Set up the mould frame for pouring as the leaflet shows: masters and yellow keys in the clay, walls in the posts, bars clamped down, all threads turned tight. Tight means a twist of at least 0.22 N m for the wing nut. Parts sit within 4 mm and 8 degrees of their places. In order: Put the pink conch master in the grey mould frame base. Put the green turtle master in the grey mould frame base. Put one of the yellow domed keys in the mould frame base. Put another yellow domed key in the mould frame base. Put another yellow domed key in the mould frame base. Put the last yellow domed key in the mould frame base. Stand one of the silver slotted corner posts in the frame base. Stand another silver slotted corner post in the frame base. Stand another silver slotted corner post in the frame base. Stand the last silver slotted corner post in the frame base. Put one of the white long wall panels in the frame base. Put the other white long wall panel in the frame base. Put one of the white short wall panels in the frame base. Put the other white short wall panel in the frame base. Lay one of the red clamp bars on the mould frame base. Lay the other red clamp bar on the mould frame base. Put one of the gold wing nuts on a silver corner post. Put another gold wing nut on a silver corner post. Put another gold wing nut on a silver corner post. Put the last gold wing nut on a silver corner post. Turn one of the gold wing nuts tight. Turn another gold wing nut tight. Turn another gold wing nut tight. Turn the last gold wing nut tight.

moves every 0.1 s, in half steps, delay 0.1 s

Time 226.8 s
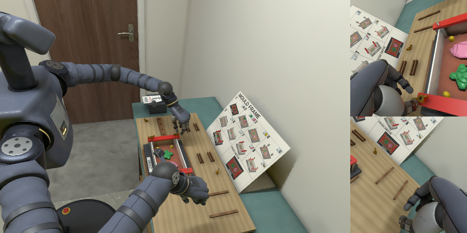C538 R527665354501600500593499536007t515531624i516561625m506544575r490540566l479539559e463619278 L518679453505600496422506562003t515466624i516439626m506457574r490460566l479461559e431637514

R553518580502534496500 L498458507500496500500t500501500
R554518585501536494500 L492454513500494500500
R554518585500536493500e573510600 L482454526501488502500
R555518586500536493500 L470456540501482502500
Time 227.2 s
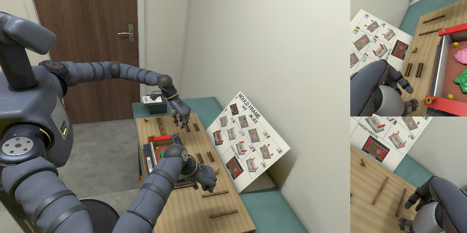C538 R539669371504600501599496511009t515530624i515563626m506544575r490540566l478539560e479624297 L517669455505600497419506559004t515467624i516439626m506457574r490460566l479461559e430633516

R555516586501536494500 L458468557501474502500
R552520586499536496500 L448482570500466503500
R555520586499536496500 L442492579501462504500
R554524585498536494500 L442496582501462504500
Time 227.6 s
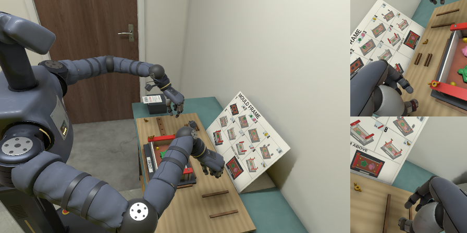C538 R551673389507600499598493484009t515530624i515563626m506544575r490540566l478539560e490627323 L507663468504600498408504540004t515467624i516439626m506457574r490460566l479461559e416629525

R551534577498534494500 L440500583501462504500
R544548567499530496500 L440500580501462504500e425472527
R532562549499522496500e494516598 L446502574502464503500
R522568529500512497500 L454506562502468503500
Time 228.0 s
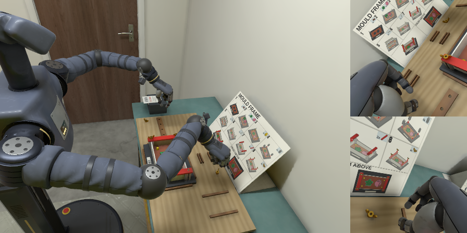C538 R561681405509600496592490461009t515530624i515563626m506544575r490540566l478539560e491631349 L495662486502600499401502512004t515467624i516439626m506457574r490460566l479461559e399624531

R513558510500506497500 L467512543501478504500
R504542502 L481516524500488503500
R502522499500500500500 L493512510
R500510497
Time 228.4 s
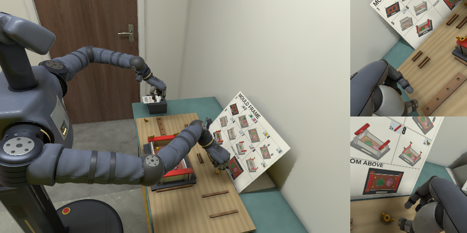C538 R563691408510599496590489457009t515530624i515563626m506544575r490540566l478539560e490635355 L488664495500600500400500498004t515467624i516439626m506457574r490460566l479461559e393623532

hold
hold
R500514500
R498528501
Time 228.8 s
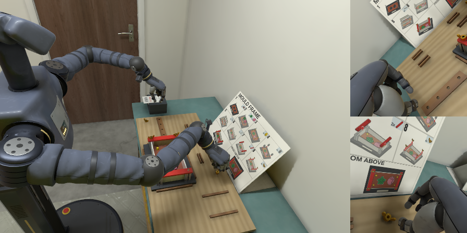C538 R563692408510599495590489457009t515530624i515563626m506544575r490540566l478539560e489635355 L488664495500600500400500498004t515467624i516439626m506457574r490460566l479461559e393623532

R497538502
R498540501
R498536501
R500526500
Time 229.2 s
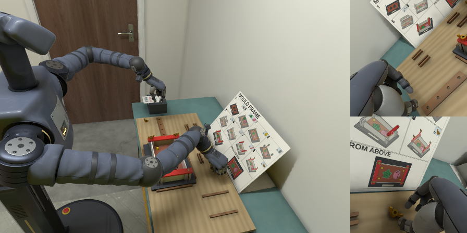C538 R563700408510599495590489458009t515530624i515563626m506544575r490540566l478539560e488639357 L488664495500600500400500498004t515467624i516439626m506457574r490460566l479461559e393623532

R500516500
hold
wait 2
Rt500504500i501495500
hold
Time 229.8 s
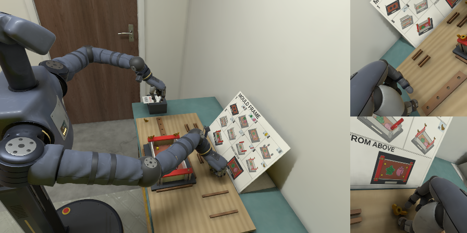C538 R563702408510599495590489457009t515530624i515563626m506544575r490540566l478539560e487640358 L488664495500600500400500498004t515467624i516439626m506457574r490460566l479461559e393623532

Rt500504500i501494500
Rt500504500i500495500
Rt500504500i500495500
Rt500504500i501494500
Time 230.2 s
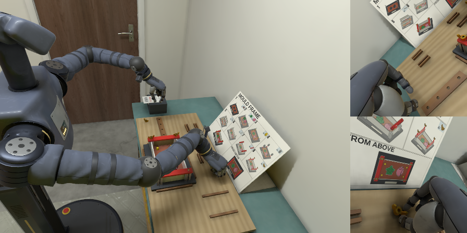C538 R563702408510599495590489457000t515535624i516556626m506544575r490540566l478539560e487640357 L488664495500600500400500498004t515467624i516439626m506457574r490460566l479461559e393623532

Rt500504500
Rt500504500
Rt500502499i500495498m500500499
Rt500507497i501490496m500500498r500500498l501500498
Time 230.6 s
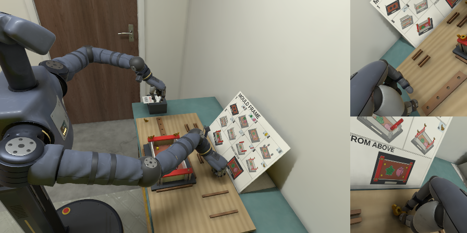C538 R563702408510599495590489457000t515538625i517553626m506544575r490540566l478539560e487640357 L488664495500600500400500498004t515467624i516439626m506457574r490460566l479461559e393623532

Rt501512495i502485494m500500497r500500497
Rt502515495m500500497l501500497
Rt502514495m500500497r500500497l501500497
Rm500500497r500500497
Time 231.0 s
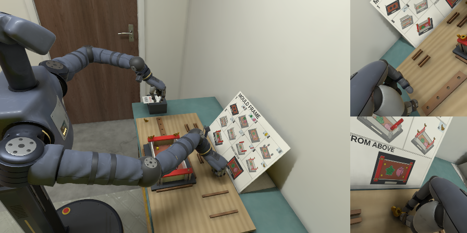C538 R563702408510599495590489457000t515538624i517551625m506544571r490540564l479539557e487640357 L488664495500600500400500498004t515467624i516439626m506457574r490460566l479461559e393623532

Rm500500497r500500497l500500498
Rm500500497r500500497l500500498
hold
Rm500500498l501499501
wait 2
Rl501500502
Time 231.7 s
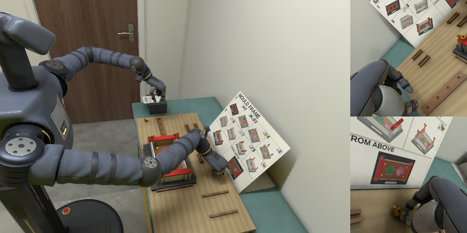C538 R563702408510599495590489457000t515539624i517551625m506544566r491540559l480538556e487640357 L488664495500600500400500498004t515467624i516439626m506457574r490460566l479461559e393623532

hold
Rl501499502
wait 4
R500486500
R499470498500498500500
R495460496500496500500
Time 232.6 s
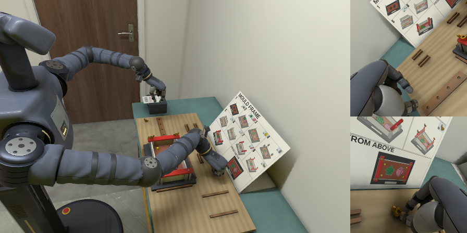C538 R563699408510599496590489458000t515539624i517551625m506544566r491540559l480537557e488638356 L489664495500600500400500498004t515467624i516439626m506457574r490460566l479461559e393623532

R491456494500492500500e513472465 L499502498
R480450493500482500500e515468444
R469448489500472500500
R455456484500460500500
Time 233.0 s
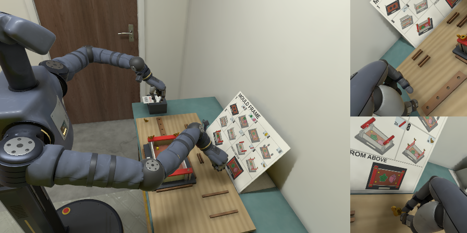C538 R560689407511599496594489467000t515539624i517551625m506544566r491540559l480537557e491633345 L488664495500600500400500498004t515467624i516439626m506457574r490460566l479461559e393623532

R443466478498450501500
R436474475498444501500
R433478475501442502500e486478395
R433480475501442502500
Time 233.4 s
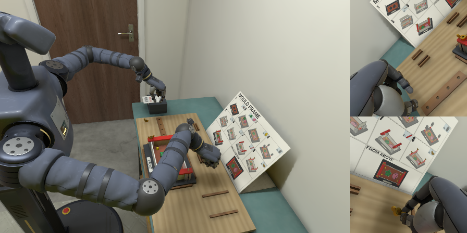C538 R548681403512599500599488504000t515539624i517551625m506544566r491540559l480537557e489630323 L488664495500600500400500498004t515467624i516439626m506457574r490460566l479461559e393623532

R435480477501442502500
R442486479500446500500
R448492481500454500500
R463504488500466503500
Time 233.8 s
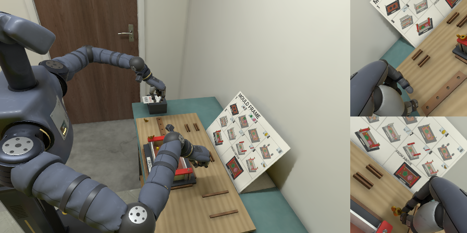C538 R534677398512599504590488543000t515539624i517551625m506544566r491540559l480537557e484627306 L488664495500600500400500498004t515467624i516439626m506457574r490460566l479461559e393623532

R477510493500478503500
R489510496501490502500
hold
hold
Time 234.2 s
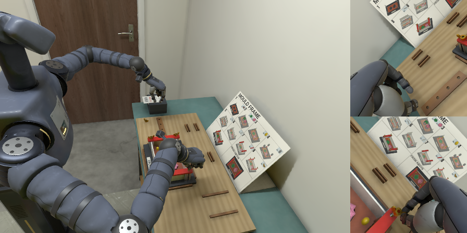C538 R530678397510599506583488555000t515539624i517551625m506544566r491540559l480537557e482627302 L488664495500600500400500498004t515467624i516439626m506457574r490460566l479461559e393623532

R500502500
hold
R503504500502500503500
R504506499506500508500
R504510499508500507500
